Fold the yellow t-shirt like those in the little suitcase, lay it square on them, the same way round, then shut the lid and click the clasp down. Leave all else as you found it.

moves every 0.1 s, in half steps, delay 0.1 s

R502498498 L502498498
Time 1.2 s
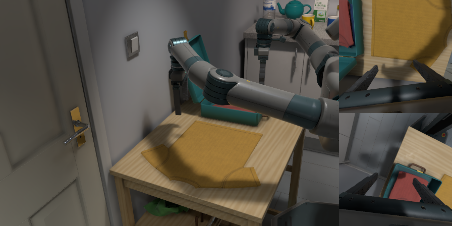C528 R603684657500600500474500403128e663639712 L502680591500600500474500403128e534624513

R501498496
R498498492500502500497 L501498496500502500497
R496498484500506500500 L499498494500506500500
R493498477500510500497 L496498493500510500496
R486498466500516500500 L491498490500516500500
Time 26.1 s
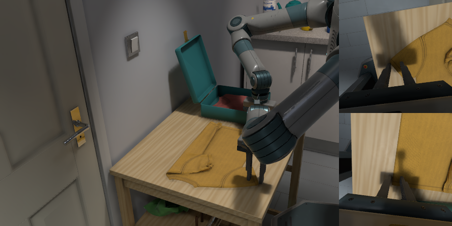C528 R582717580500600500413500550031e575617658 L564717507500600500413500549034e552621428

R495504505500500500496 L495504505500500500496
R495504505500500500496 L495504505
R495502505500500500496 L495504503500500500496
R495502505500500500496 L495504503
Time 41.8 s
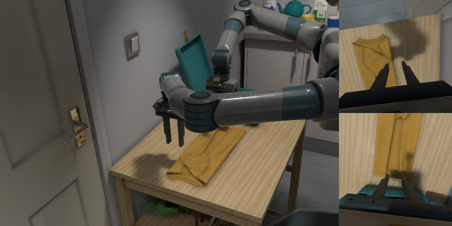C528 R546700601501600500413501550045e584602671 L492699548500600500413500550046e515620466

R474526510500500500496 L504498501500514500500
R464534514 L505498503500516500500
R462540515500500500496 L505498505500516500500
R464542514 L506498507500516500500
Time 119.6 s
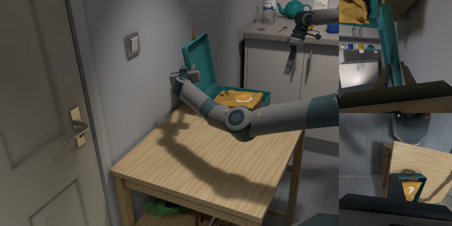C528 R631676654471594482456470416000e735617674 L514654644517505598402515516037e551658508

L542480476514506524500e502528473
L546480475514508526500e504528472
L550482474514508526500e507532476
L551486472514508527500e507532476
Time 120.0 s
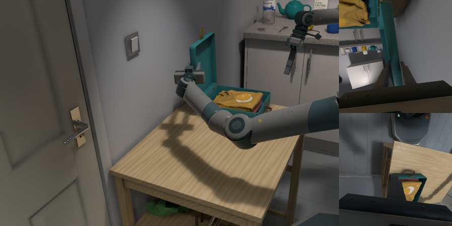C528 R631676654471594482456470416000e735617674 L520651641520501598402502520037e551662503

L551486472514508527500
L551490472514508527500
L551492472513506528500
L553496471513506528500
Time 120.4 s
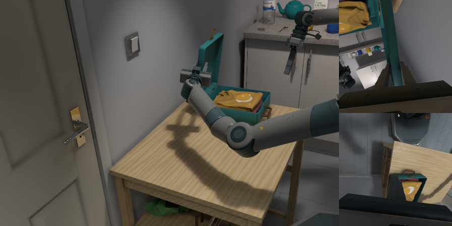C528 R631676654471594482456470416000e735616674 L528649637524496597404485523037e552667498

L555496471513506528500
L555500471513508528500
L555502471513508528500
L553506471513508528500e514530480
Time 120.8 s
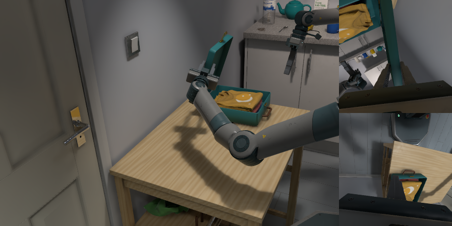C528 R631676654471594482456470416000e735616674 L535649633527494596408471524037e554673493

L553508471513506528500e514530478
L553510470513506528500
L554514469513506528500
L553516471511506528500
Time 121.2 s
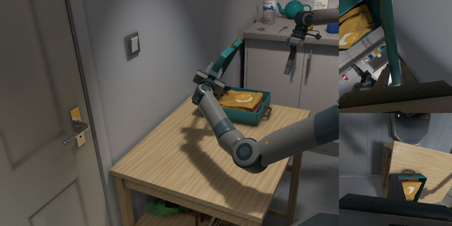C528 R631676654471594482456470416000e735616674 L544650628532492594415453525037e556678489

L553520471511506530500
L551520472511506530500
L551524472511506528500
L549526472511506528500e518530481
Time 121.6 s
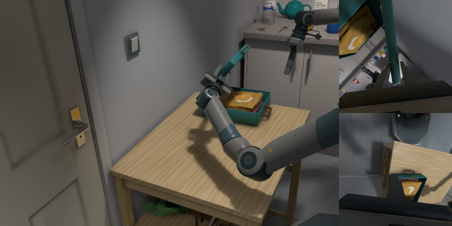C528 R631676654471594482456470416000e735616674 L553654624536492593425438524037e559684486

L549530472511506528500e520530479
L549532472511506528500e520530481
L548534475511504528500e525532482
L546536475511504530500e525530482
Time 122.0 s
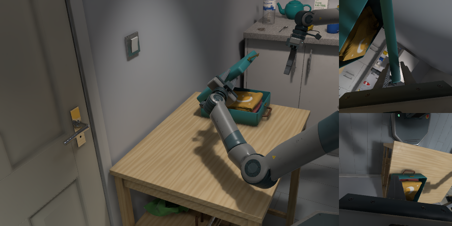C528 R631676654471594482456470416000e735617674 L560659620540493591437426522037e562689482

L544540476511504530500
L542542476511504530500
L542544476509504529500
L540546479509504529500
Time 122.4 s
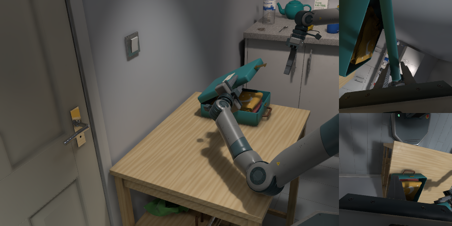C528 R631676654471594482456470416000e735616674 L567665616543494590451415518037e567694479

L538548479509502529500
L534550480511502528500
L532550480510502526500
L529548483510502526500
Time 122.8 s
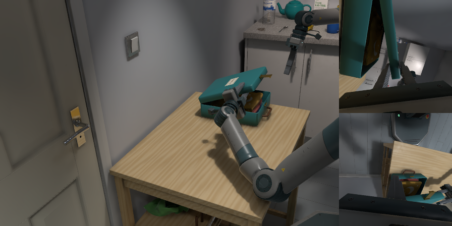C528 R631676654471594482456470416000e735616674 L573672613544497590463408515037e571699476

L526546486508502525500
L522542487507502523500e518518490
L520540487506502519500e516514490
L518536490506502517500
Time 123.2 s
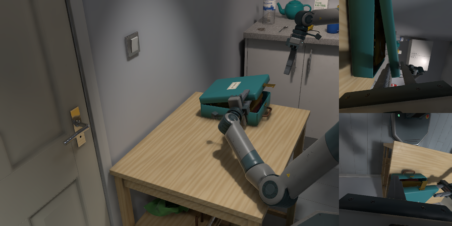C528 R631676654471594482456470416000e735616674 L577681611546499589479403510037e576703474

L514532491506500515500
L513528493506500515500
L509524494505500511500
L507520494504500509500
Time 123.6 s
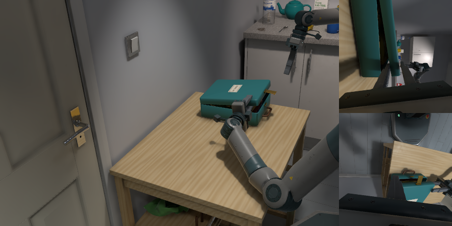C528 R631676654471594482456470416000e735616674 L579687609546500589488401506037e579706472

L507514494504500507500
L505508497
L503504497
L503502497500500502500
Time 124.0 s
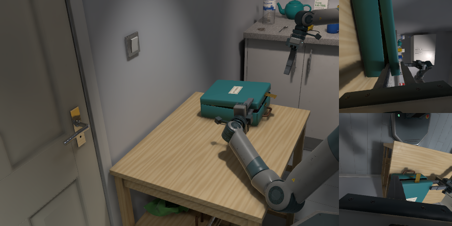C528 R631676654471594482456470416000e735616674 L580690609546500589493400504037e581707472

hold
hold
L502498498
hold
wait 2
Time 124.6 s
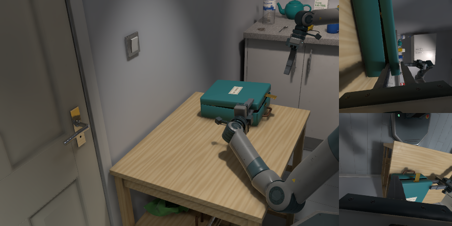C528 R631676654471594482456470416000e735616674 L580691609546501589494400504037e581707472

hold
L500498498
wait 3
Le492496502
Le473480490
Le452462480
Le436448473
Le435440474
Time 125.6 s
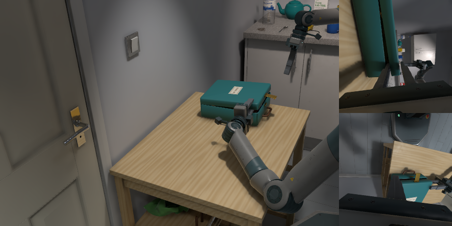C528 R631676654471594482456470416000e735616674 L580691609546501589494400504037e578705470

Le435438478
Le439438483
Le442438489
Le449442493
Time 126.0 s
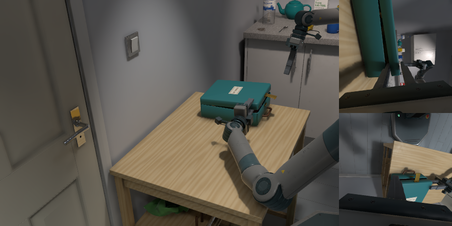C528 R631676654471594482456470416000e735616674 L580691609546501589494400504037e568695466

hold
Le479474499
hold
hold
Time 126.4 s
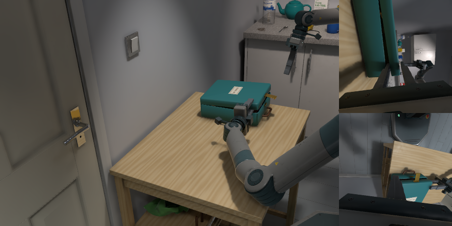C528 R631676654471594482456470416000e735616674 L580691609546501589494400504037e561688465

hold
hold
L498498492
L495498487e507508494
L491496479e509512488
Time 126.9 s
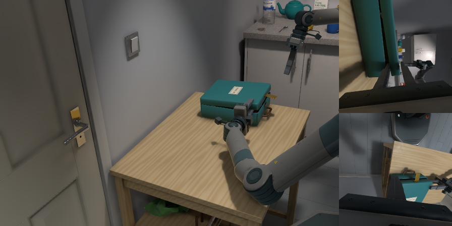C528 R631676654471594482456470416000e735616674 L580691609546501589494400504037e561687465

L490496474e512514483
L489496470e512514481
L487498468e512512479
L487498468e512512481
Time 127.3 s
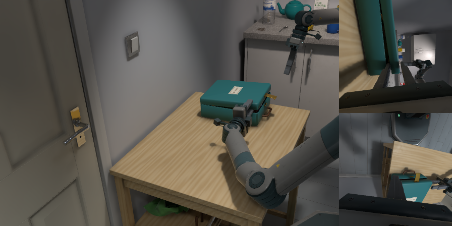C528 R631676654471594482456470416000e735616674 L579691606546501589494400504037e562689462

L487498468e512512481
L488498474e513514485
L491498477e514514491
Le509510496
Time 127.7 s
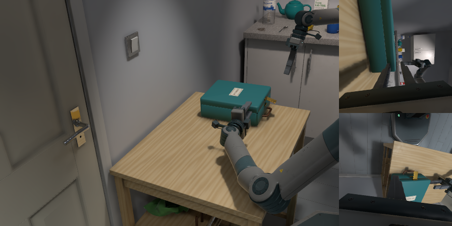C528 R631676654471594482456470416000e735617674 L576691601546501589494400504037e564691458

hold
hold
hold
R495498497500500498500 L505494497495498505497
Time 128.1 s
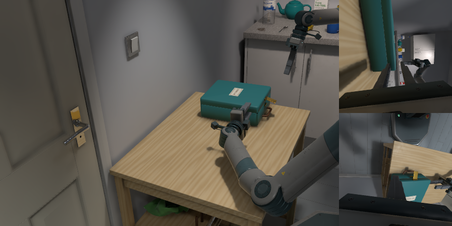C528 R631676654471594482456470416000e735617674 L575691599546501589494400504037e565692457

R489498496501500496500 L509486496490496510500e477470489
R478500493501498494500 L515474494487494513497e468456485
R469502491503498493500 L519466496485494514500e462446484
R459502489503498493500 L527460494485494514497e449426483
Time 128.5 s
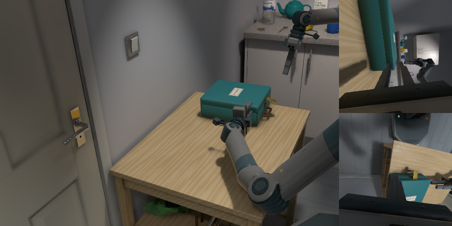C528 R629676653473595482455471415000e732616676 L577689599544508590499400509031e563689455

R450504489503498493500 L531458493483494514500e436404488
R442504489503498493500 L535464492483492514497e428384492
R437504486503498493500 L535472492483492516500e428372500
R440504487503500493500 L536480496485494516497e439380512
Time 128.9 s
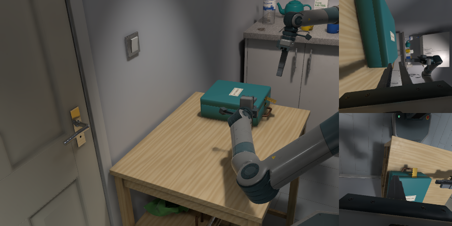C528 R620678652478596482455474415000e720617683 L582683599539520590506402519025e553675453

R444506486503500493500 L536486498483496516500e459418520
R446506488501500494500 L542492503481494517497
R448506487501498494500 L545496510479492517500
R448508489503498493500 L546496520480490519497
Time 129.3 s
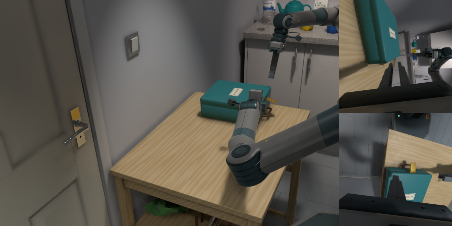C528 R611679650482597483454476414000e705619688 L588682599534532588515405529019e546660455

R451512491503498493500 L547496528480488519500
R449516491503498493500 L548498532478488519497
R449520491503498493500 L549496536478488519500
R449522491503500493500 L549496536478488521497
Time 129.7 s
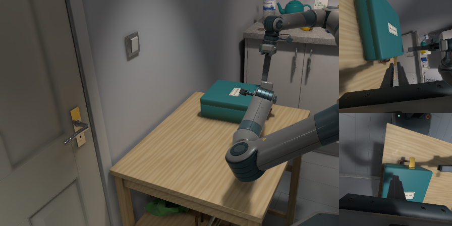C528 R602681649486598484455479413000e692620691 L596682603525546585522412541013e547665466

R453526492503500493500 L547496534478490521500
R459526493503500493500 L544498531480490521497
R470524495503498493500 L540502532480490519500
R480520494 L538510532481492517497
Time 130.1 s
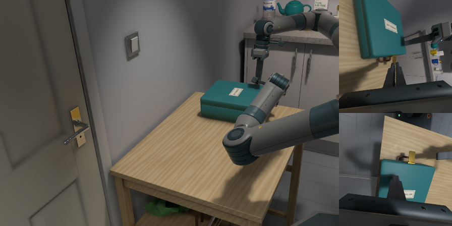C528 R595686649490598485454482413000e680623692 L603682609514558580529420552004e547663485

R491518496 L539518534483492516500
R498516498 L539526534483492516500
R500514498500500500500 L537530535483492516500
R502514498 L534530533483492516500
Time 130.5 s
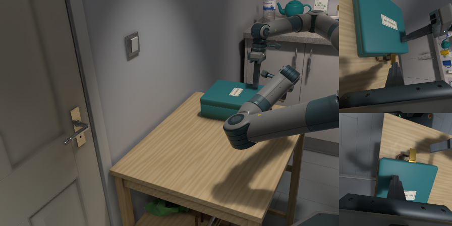C528 R593689648492599485454483413000e676624692 L609685615505566575534428561000e550660501

R501512496 L529532530483492514500
R502510498 L524526525483492514500
R502506498 L519520518483492516500
R502506498 L513512511487494513500
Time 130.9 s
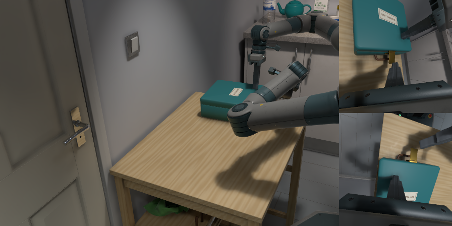C528 R593691648492599485454483413000e676625692 L613690620496573568536438569000e555657516

hold
hold
hold
hold
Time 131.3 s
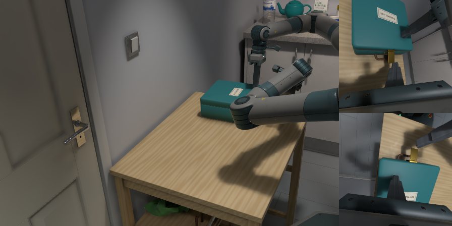C528 R593691648492599485454483413000e676625692 L615691621491576564538443573000e558655523

L500502500
L500506502
L498512502
L498516502
L497520503
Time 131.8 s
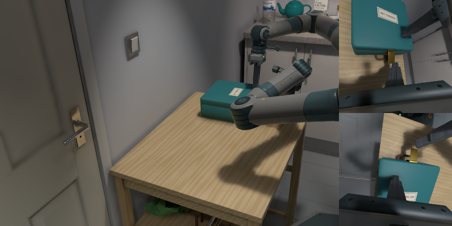C528 R593691648492599485454483413000e676625692 L614692622491576564538443573000e558655523

L496522501
L496522501
L494520501
L492518502
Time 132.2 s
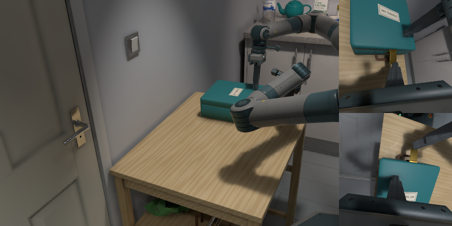C528 R593691648492599485454483413000e676625692 L614696622491576564538443573000e558657522

L493516504
L491516504
L489516505
L487514505
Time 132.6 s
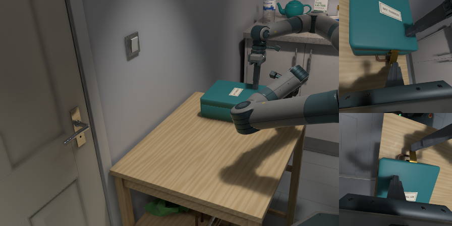C528 R593691648492599485454483413000e676625692 L613699623491576564538443573000e558659521

L487512505
L485510506
L485508506
L485506506e501506496
